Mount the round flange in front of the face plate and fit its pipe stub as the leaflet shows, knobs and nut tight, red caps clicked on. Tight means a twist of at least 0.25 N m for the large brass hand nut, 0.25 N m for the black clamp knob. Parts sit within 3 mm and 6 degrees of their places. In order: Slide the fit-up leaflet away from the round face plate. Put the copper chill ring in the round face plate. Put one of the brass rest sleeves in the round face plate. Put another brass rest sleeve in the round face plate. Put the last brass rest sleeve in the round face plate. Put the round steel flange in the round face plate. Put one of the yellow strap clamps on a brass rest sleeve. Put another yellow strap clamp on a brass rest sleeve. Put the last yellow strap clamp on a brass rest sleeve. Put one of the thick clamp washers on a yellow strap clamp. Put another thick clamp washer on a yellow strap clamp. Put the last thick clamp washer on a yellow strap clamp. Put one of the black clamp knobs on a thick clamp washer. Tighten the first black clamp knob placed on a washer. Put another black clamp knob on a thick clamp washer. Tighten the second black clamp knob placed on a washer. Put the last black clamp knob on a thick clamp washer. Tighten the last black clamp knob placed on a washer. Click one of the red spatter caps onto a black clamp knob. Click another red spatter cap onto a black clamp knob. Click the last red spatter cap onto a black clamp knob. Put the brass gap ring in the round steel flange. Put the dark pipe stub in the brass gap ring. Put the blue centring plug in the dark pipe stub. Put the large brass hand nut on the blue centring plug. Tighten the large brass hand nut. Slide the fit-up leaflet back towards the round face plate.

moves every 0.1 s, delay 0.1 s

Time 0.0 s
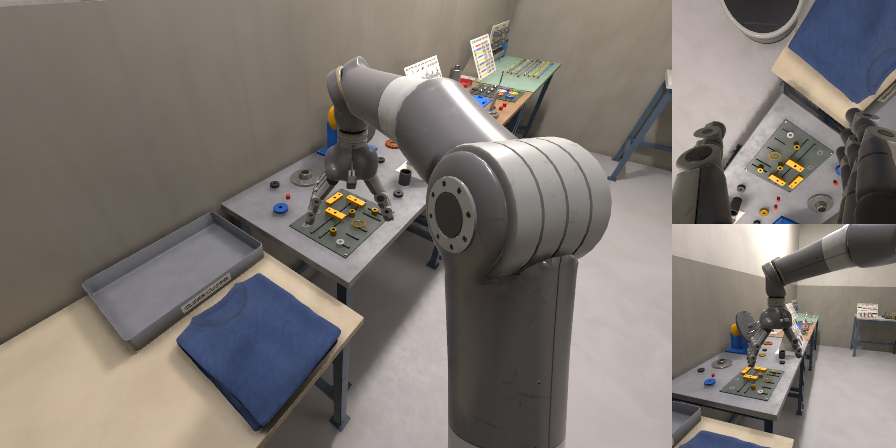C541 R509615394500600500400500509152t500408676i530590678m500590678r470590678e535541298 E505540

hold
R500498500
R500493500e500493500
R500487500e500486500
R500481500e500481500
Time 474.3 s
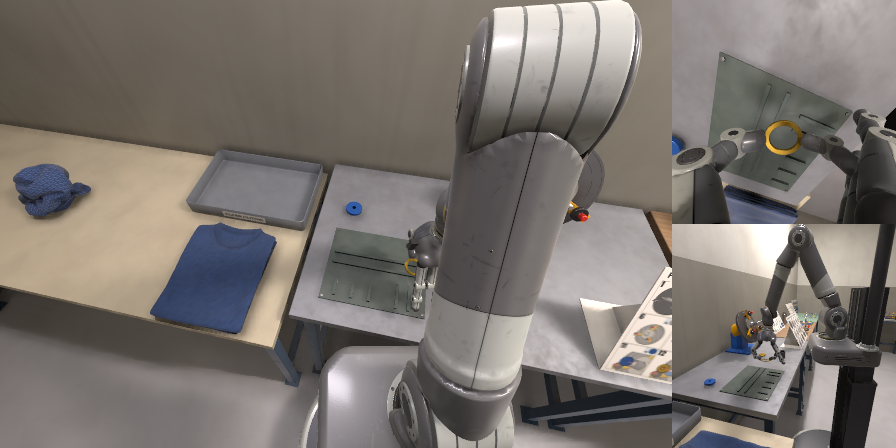C554 R560689350488599510506511401042t500466659i530598675m500531660r470608670e541535302 E500554

R549483511511526500500
R548481510512527502500
R547480510513528504500
R547479509515530506500
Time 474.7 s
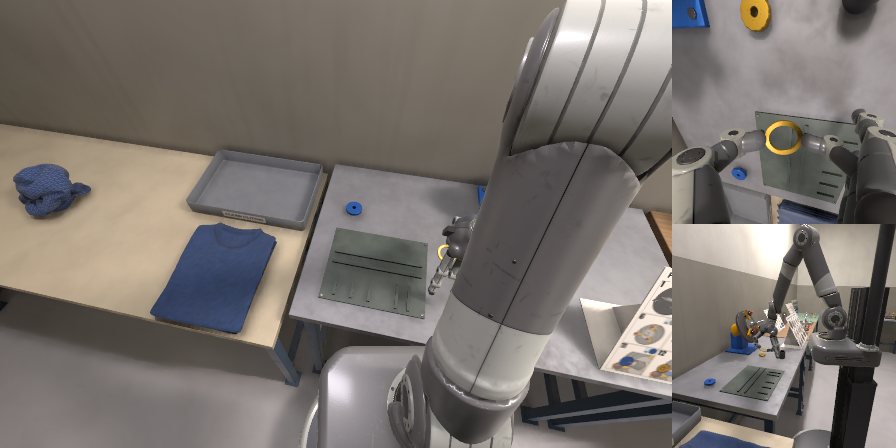C554 R582681356494595530466527410042t500466659i530597676m500531660r470608670e549532296 E500554

R546478507516531508500
R545476505517531510500
R543475503518531512500
R541475501519530514500
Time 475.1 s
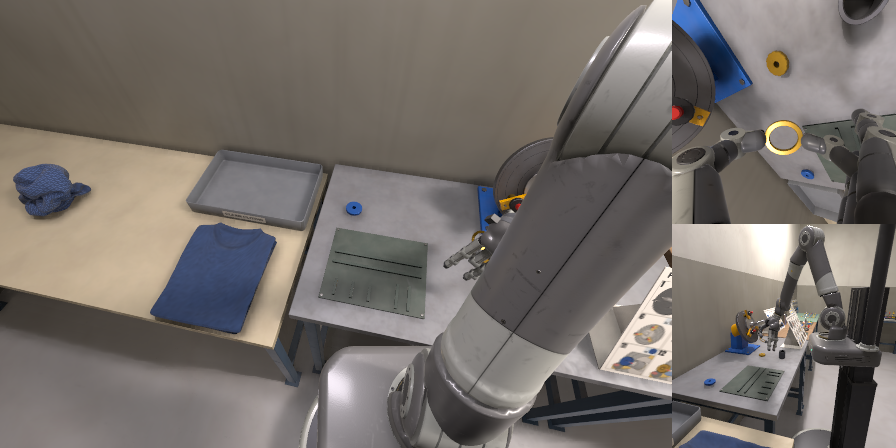C554 R602671359501585553425536445042t500466659i530597676m500531660r470608670e555531290 E500554

R539474500519529516500
R538473498520527517500
R537473497520525519500
R538474497521524521500
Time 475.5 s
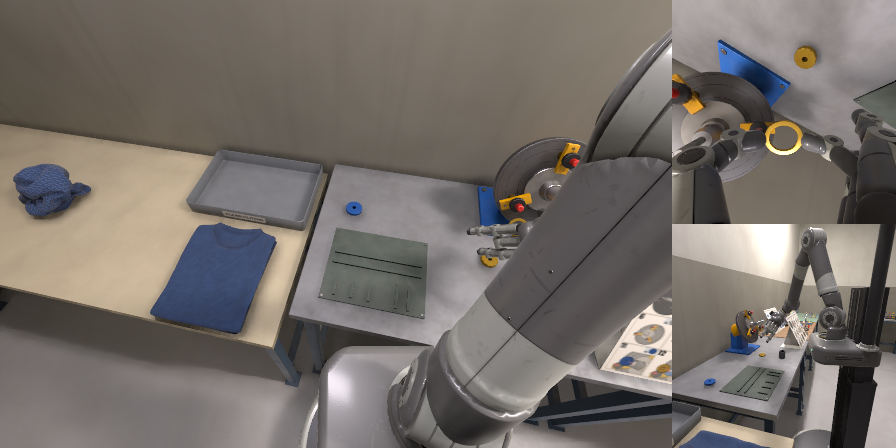C554 R620658360510567573403522493042t500466659i530597676m500531660r470608670e561531288 E500554

R538475498521521521500
R535478499519518520500
R530483502516514518500
R522491507511509513500
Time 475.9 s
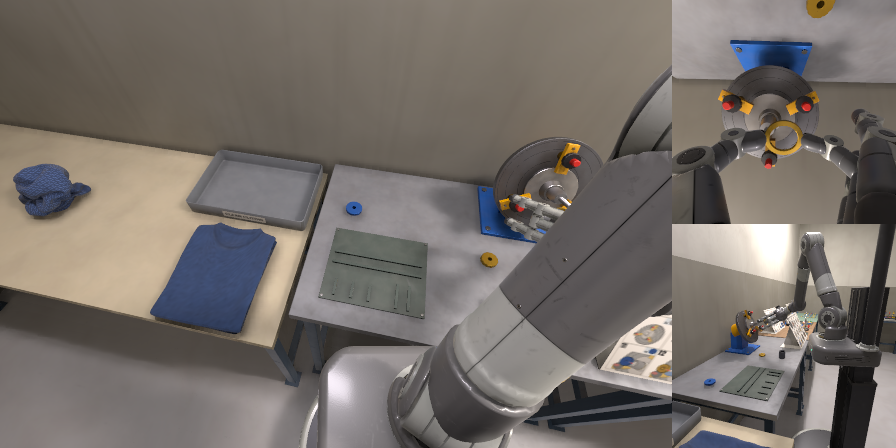C554 R637648359517548586404488525042t500466659i530597676m500531660r470608670e569535291 E500554

R515498512507504507500
R509505518503502503500e512509511
R505510522501501501500
R504511525
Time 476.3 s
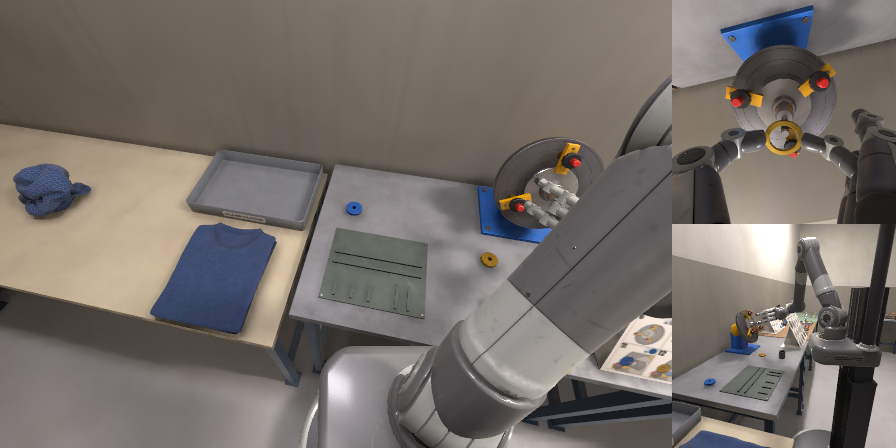C554 R643647366517542589408475530042t500466659i530597676m500531660r470608670e574539296 E500554

R504511525
R503509520
R502506512
R501503505
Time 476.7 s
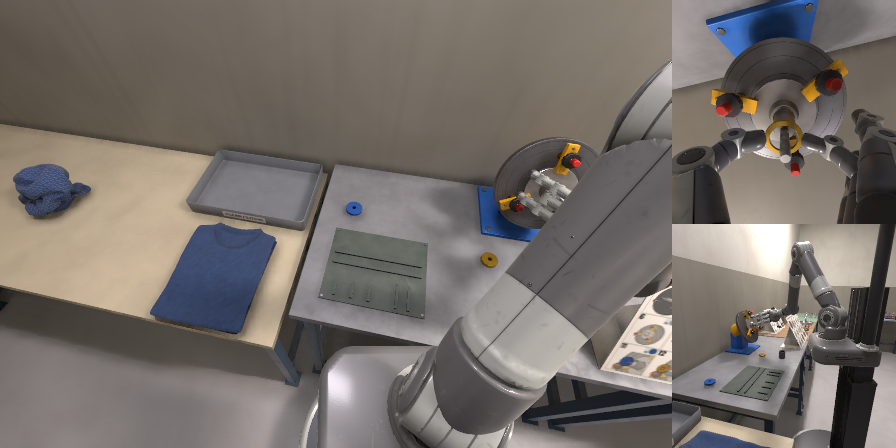C554 R645652375517542589408475530042t500466659i530597676m500531660r470608670e576542302 E500554

hold
hold
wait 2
R500501501
R500502503500499500500
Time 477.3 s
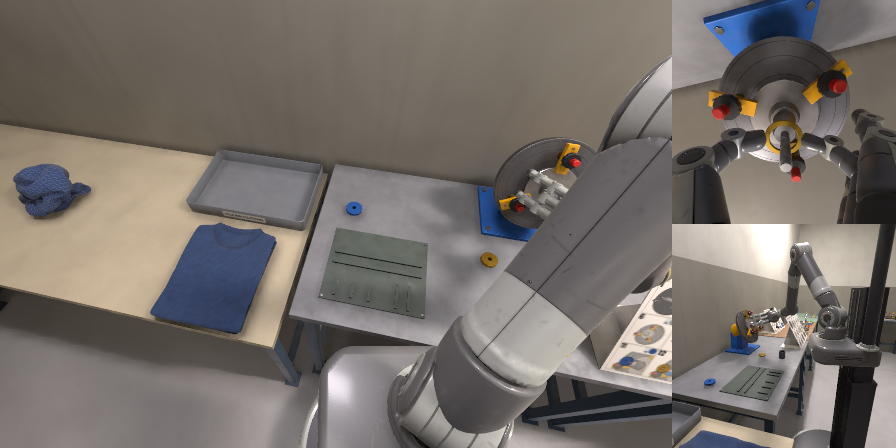C554 R645652376518542589408475530042t500466659i530597676m500531660r470608670e577543303 E500554

R500503504
R501503504
R501502505
R500502505
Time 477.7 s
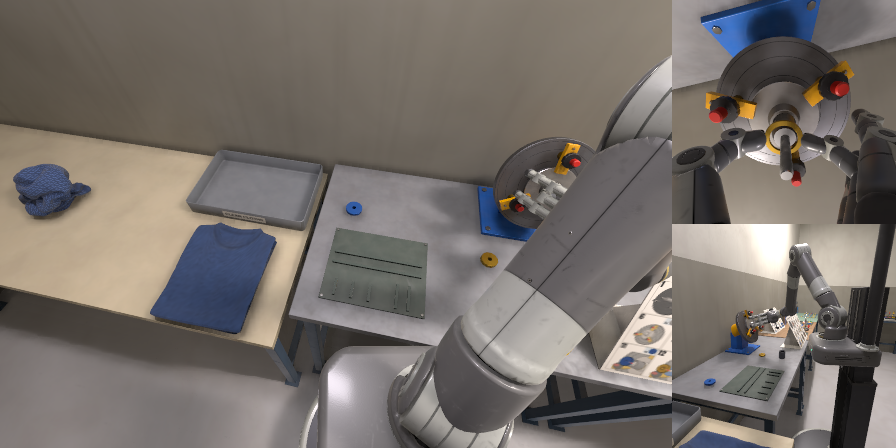C554 R645654378517542589408475529042t500466659i530597676m500531660r470608670e578544305 E500554

R501502505
R501502505
R501502504
hold
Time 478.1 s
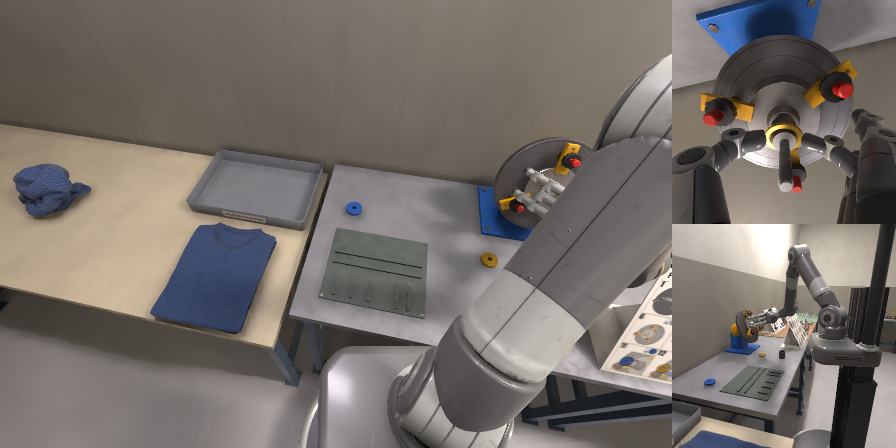C554 R645655380517542589408475529042t500466659i530597676m500532660r470608670e578545306 E500554

R500500500
hold
hold
hold
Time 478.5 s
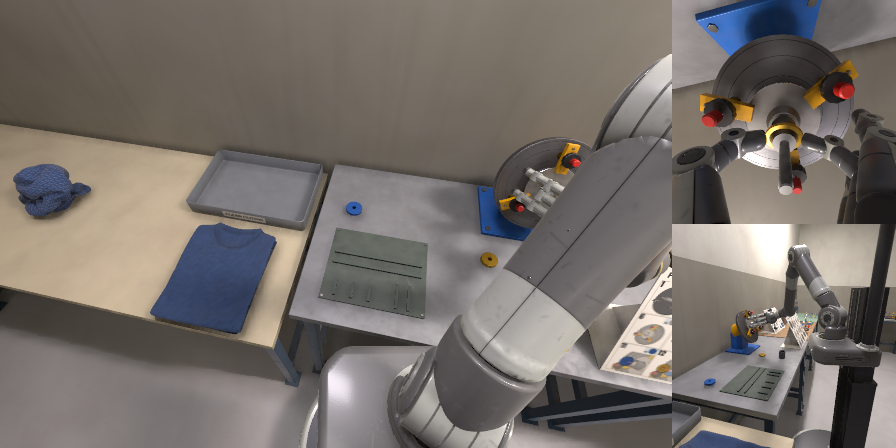C554 R645655380517542589408475529042t500466658i530597676m500532660r470608670e578545306 E500554

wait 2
R500498497
R499496493
R499496493
R499498495
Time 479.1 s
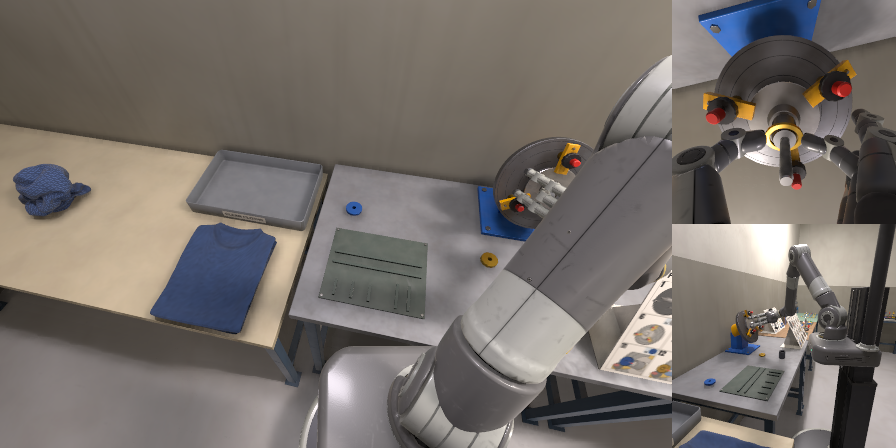C554 R645653378517542589408475529042t500466659i530597676m500532660r470608670e578544304 E500554

hold
hold
hold
R499500499505501499500
R499500498510503497500
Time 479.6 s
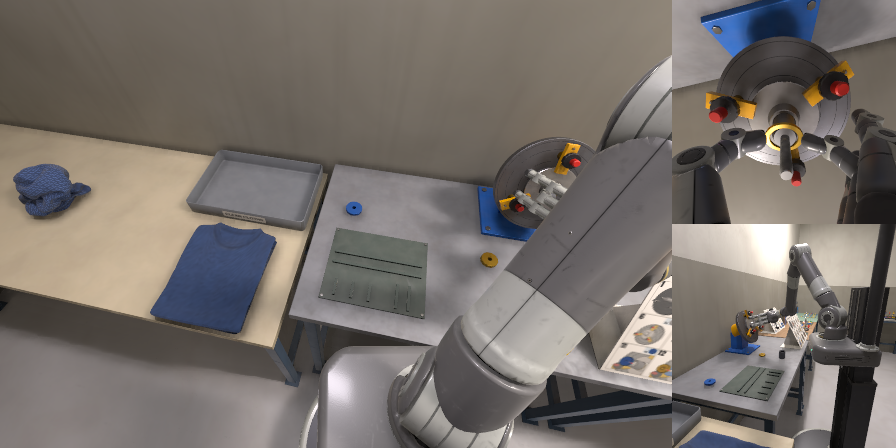C554 R645653377517541590408475529042t500466659i530597676m500532660r470608670e578544304 E500554

R499500497512504495500
R499500497513504495500
R499500498511503496500
R500500498508502497500
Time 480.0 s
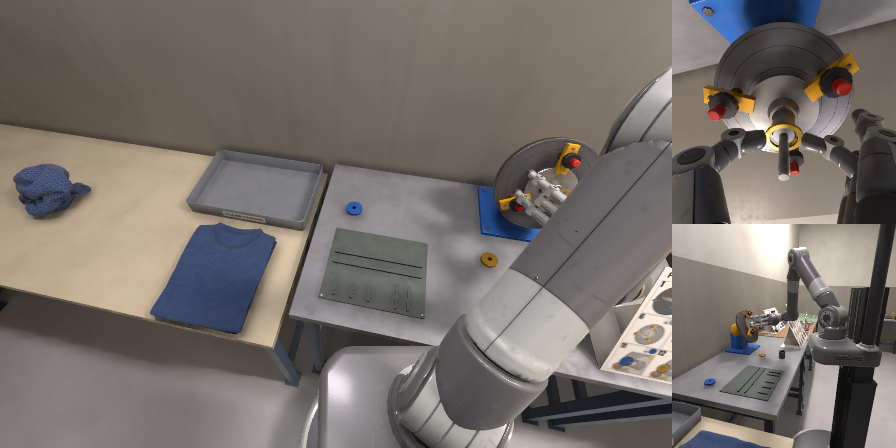C554 R645653376524524594408476530042t500466659i530597676m500532660r470608670e584549307 E500554

R500500498505501498500
hold
R500500500
hold
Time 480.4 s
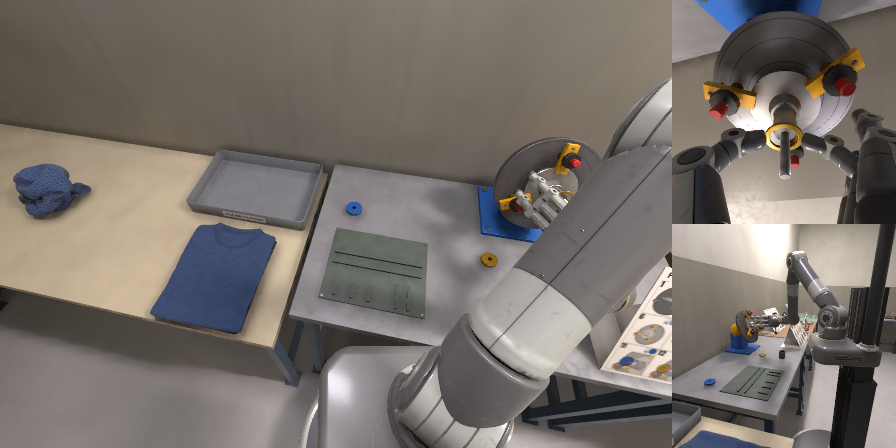C554 R645653376526517595408476530042t500466659i530597676m500532660r470608670e586551308 E500554

hold
R500500501
R500501502
R500501504
R501502505
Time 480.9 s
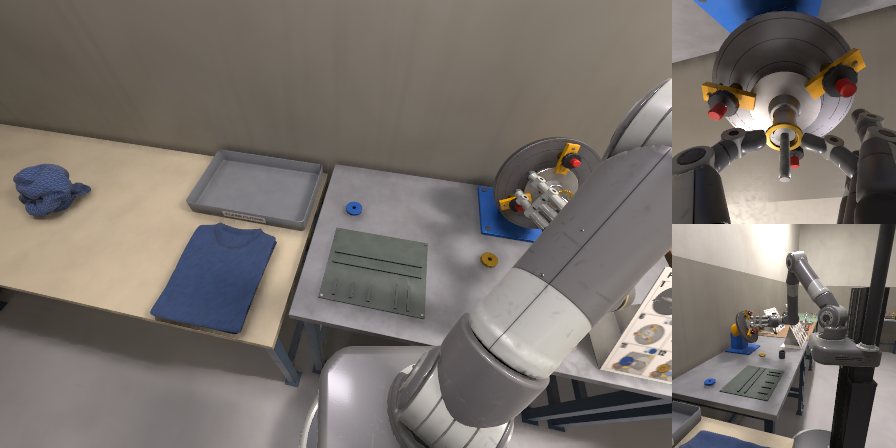C554 R645653377526517595408476530042t500466659i530597676m500532660r470608670e586551309 E500554

R501502505
R501502504
R501502504
R501502504
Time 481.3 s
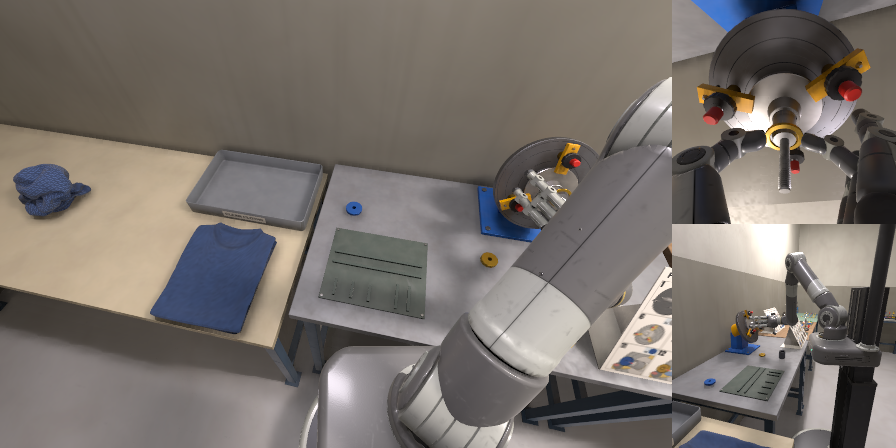C554 R645654379526517595408476530042t500466659i530597676m500532660r470608670e586552310 E500554

R501501503
hold
hold
R502503508
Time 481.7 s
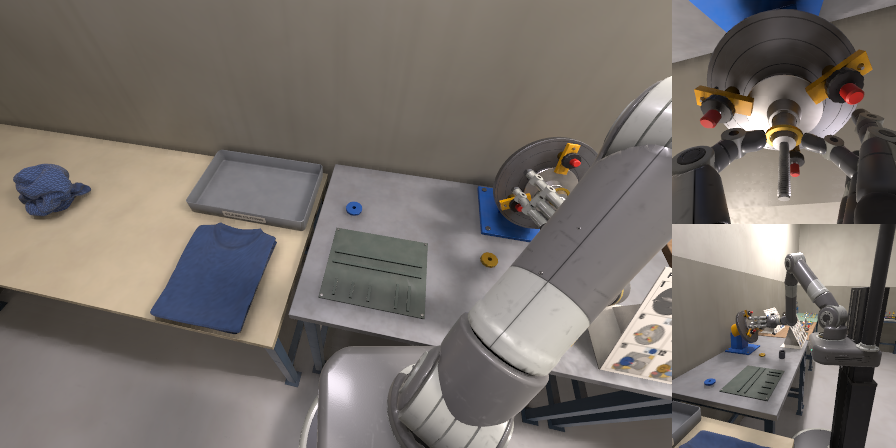C554 R645655379526517595408476530042t500467658i530597676m500532660r470608670e586553310 E500554

R504507515
R504507516
R502505511
R501502505500501500500
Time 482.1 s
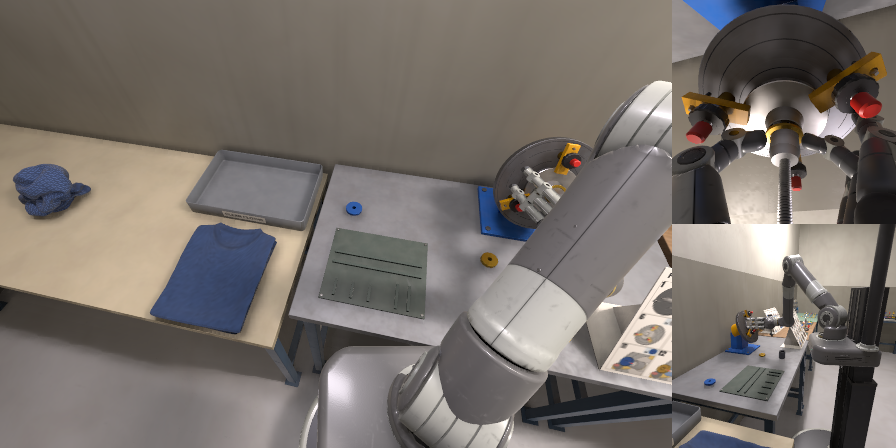C554 R647657385526517595408476530042t500467658i530597676m500532660r470608670e587556314 E500554

R500501502
hold
hold
R500500500
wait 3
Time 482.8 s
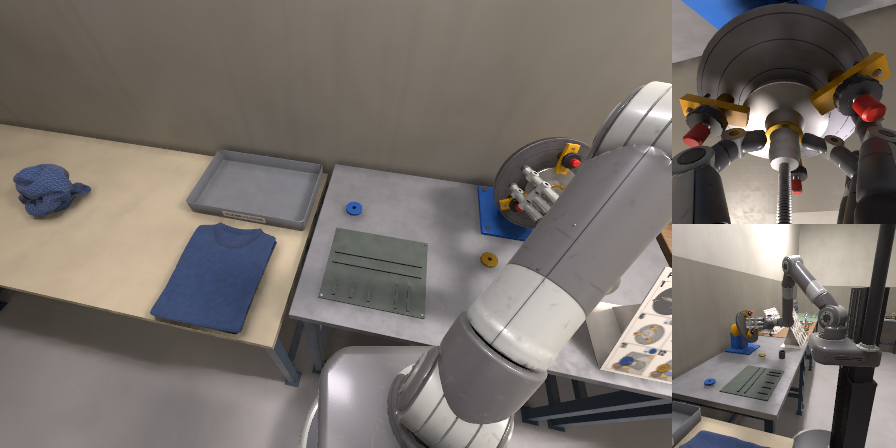C554 R647657385527517595408476530042t500467659i530597676m500532660r470608670e587556314 E500554

R500500501495498499500t500503499m500494498
R500499501490495498500t500501500m500499500
R500498501486494499500t500499500m500501500
R500497498485495500500t500497500m500503500
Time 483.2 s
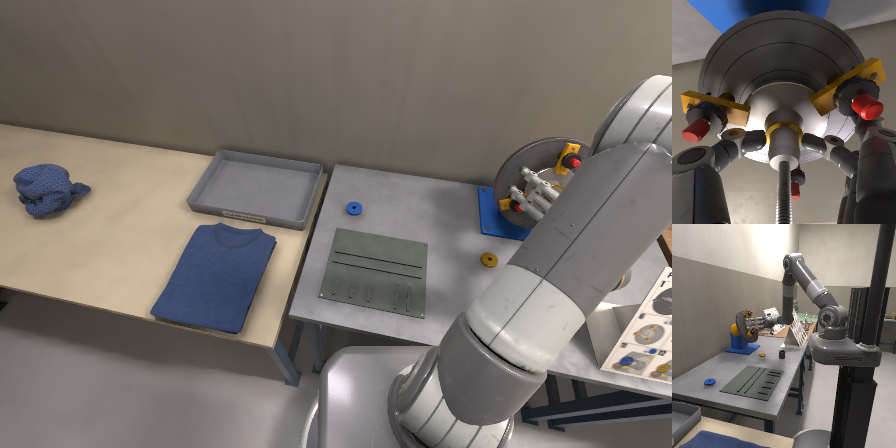C554 R647657386521529593406481527042t500466659i530597676m500532660r470608670e583552311 E500554

R498494488491498500500t500496500m500504502
R496490479t500496501i500507497m500503501r500504497
R495488474499500500500i500516491r500508494
R495488475i500515491r500512490
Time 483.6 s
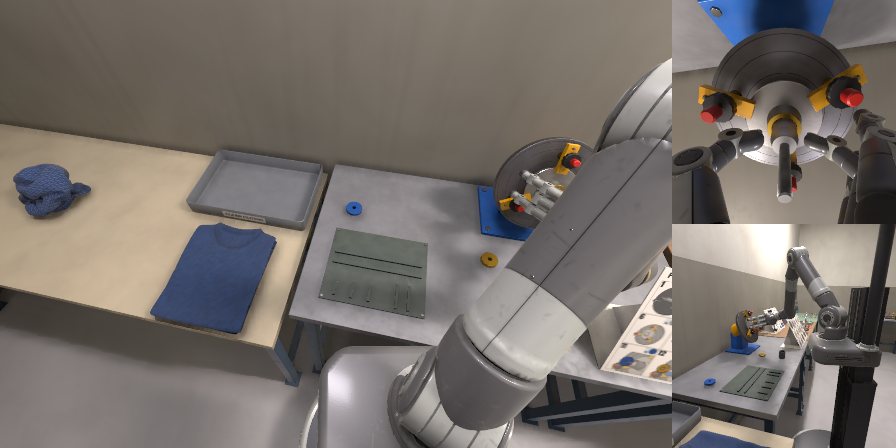C554 R645654379520536591405484527049t500463659i530601674m500535661r470610669e580547307 E500554

R496491482i500511493r500510492
R498495489i500509493r500509493
R499498495t500500499i500507494
R500499498i500506495r500503497
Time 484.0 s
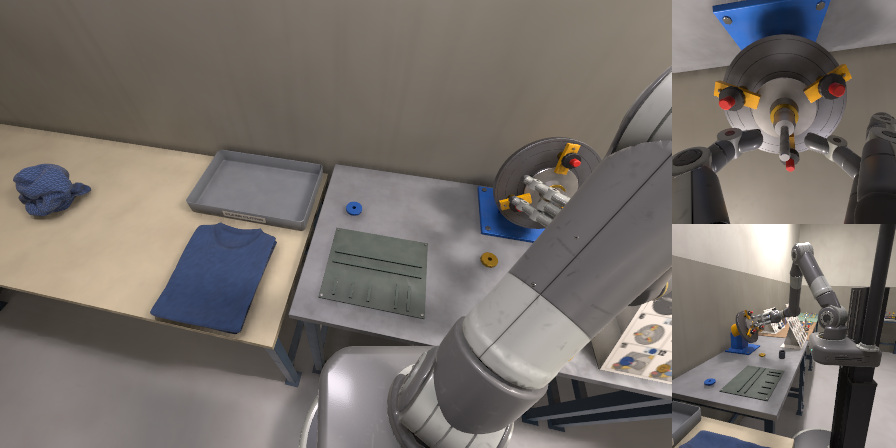C554 R644651372520537591405484527050t500462659i530615665m500536661r470623658e578542301 E500554

Ri500506495
Ri500504496
Rt500500501i500505496
Rt500494507i500508493m500506506
Rt500477517m500523516
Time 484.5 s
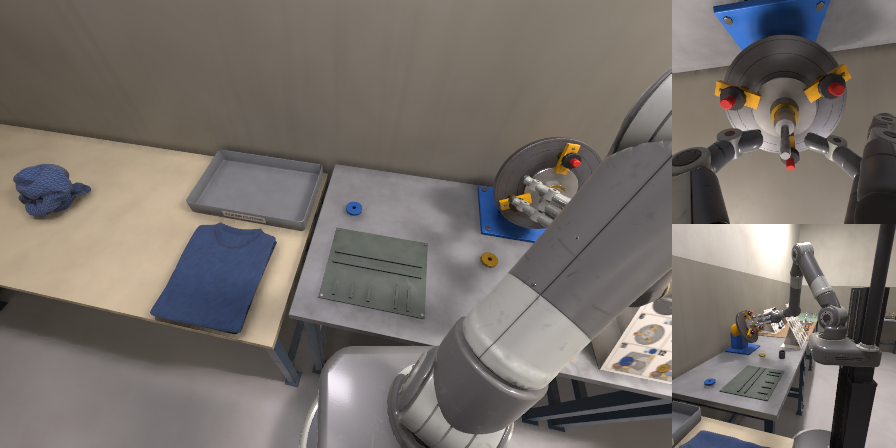C554 R644651372520537591405484527051t500462659i530618663m500536662r470624657e578542301 E500554

Rt500460518i500505496m500536517
Rt500457510m500540510
Rt500471502
Rt500483498m500517499
